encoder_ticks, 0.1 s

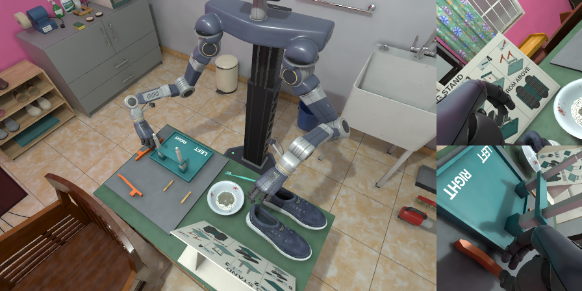R joints 56 35 -36 69 59 -91 -103, 496 -352 52, 25 -5 -97, 20 98 0, 9, tips 16 39 121, 23 64 124, 6 60 123, -10 40 63, -21 39 57. L joints 78 49 -73 104 58 -60 -8, 522 289 203, 24 -9 -97, -91 33 -26, 48, tips 15 -15 124, 24 -78 125, 6 -78 125, -10 -40 66, -21 -39 60. Torso joints 681. Base. Camera 908 411 1039, -48 -36 -80, -55 84 -5
2689,2445,1637,2833,2720,1012,881,9,16,39,121,23,64,124,6,60,123,-10,40,63,-21,39,57,2938,2608,1212,3236,2713,1363,1953,48,15,-15,124,24,-78,125,6,-78,125,-10,-40,66,-21,-39,60,681,0,0,2048

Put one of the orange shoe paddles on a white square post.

2689,2445,1637,2830,2720,1014,877,13,15,28,124,24,66,125,6,65,125,-10,41,65,-21,39,59,2938,2608,1212,3236,2713,1363,1953,48,15,-16,124,24,-79,125,6,-78,125,-10,-40,66,-21,-39,59,681,0,0,2048
